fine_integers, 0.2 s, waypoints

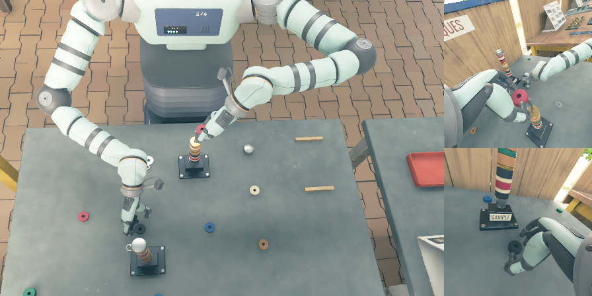R 620 -161 24, 30 36 -88, 77 -64 0, 26, tips 13 13 90, 13 66 91, 5 37 62. L 440 16 271, -23 -41 -88, -87 50 0, 17, tips 14 -19 91, 14 -58 92, 5 -38 53. Base. Camera 899 -54 1142, -42 13 -90, 9 99 10
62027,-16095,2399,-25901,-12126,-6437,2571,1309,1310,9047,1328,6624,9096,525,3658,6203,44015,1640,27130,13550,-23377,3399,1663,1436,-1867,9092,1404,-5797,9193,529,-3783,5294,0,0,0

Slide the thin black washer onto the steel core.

62871,-16658,1007,-25900,-12136,-6458,2378,1308,1380,9035,1329,6496,9089,526,3659,6213,43487,761,26919,13545,-23379,3395,153,1413,-2270,8900,1502,-5088,8906,529,-3785,5285,9,-10,1
